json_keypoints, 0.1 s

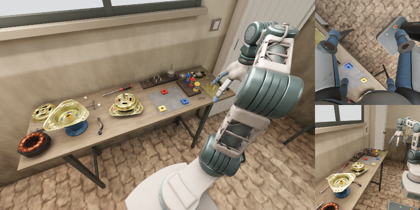R 257 -410 1108, 0 0 -100, 0 100 0, 160, tips 0 -93 158, 93 0 158, 0 93 158, -93 0 158. Base. Camera 10 124 1530, 60 -34 -73, -49 -87 0
{"arm": {"points": [257.5, -410.0, 1227.7, 257.4, -500.2, 1107.7, 257.5, -319.8, 1107.6], "thumb": [0.0, -93.3, 157.6], "index": [93.1, 0.0, 157.6], "middle": [0.0, 93.1, 157.6], "ring": [-93.1, 0.0, 157.6]}, "base": [0.0, 0.0, 0.000]}

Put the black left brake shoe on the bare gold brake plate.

{"arm": {"points": [260.0, -403.5, 1226.6, 260.0, -488.7, 1106.6, 260.0, -318.4, 1106.5], "thumb": [0.0, -81.3, 157.6], "index": [81.1, 0.0, 157.6], "middle": [0.0, 81.1, 157.6], "ring": [-81.1, 0.0, 157.6]}}
